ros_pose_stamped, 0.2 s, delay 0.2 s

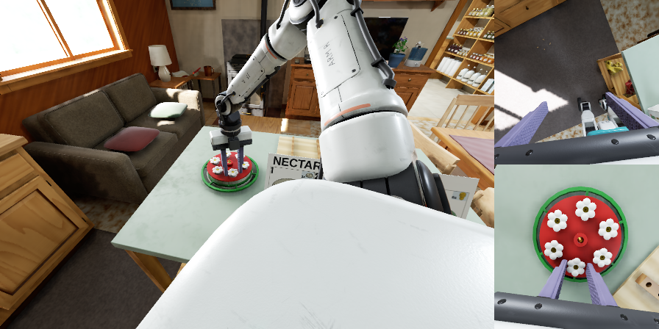R 400 -509 63, 0 0 -100, -70 -71 0, 43. L 464 177 409, 0 0 -100, 0 -100 0, 128. Base. Head -62 40. Camera 110 -75 526, 36 -68 -64, -88 -47 0
right_pose: {position: {x: 0.3996, y: -0.5088, z: 0.0625}, orientation: {x: -0.925, y: 0.379, z: 0.000, w: 0.002}}
right_gripper: {position: 0.0426}
left_pose: {position: {x: 0.4642, y: 0.1766, z: 0.4088}, orientation: {x: 1.000, y: 0.000, z: 0.000, w: 0.000}}
left_gripper: {position: 0.1280}
base: {forward: 0.0000, left: 0.0000, turn_left: 0.000}
head: {pan: -1.082, tilt: 0.697}

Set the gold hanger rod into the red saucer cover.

right_pose: {position: {x: 0.3808, y: -0.5227, z: 0.0921}, orientation: {x: -0.933, y: 0.360, z: -0.013, w: 0.000}}
right_gripper: {position: 0.0336}
left_pose: {position: {x: 0.4640, y: 0.1766, z: 0.4088}, orientation: {x: 1.000, y: 0.000, z: 0.000, w: 0.000}}
head: {pan: -1.081, tilt: 0.697}
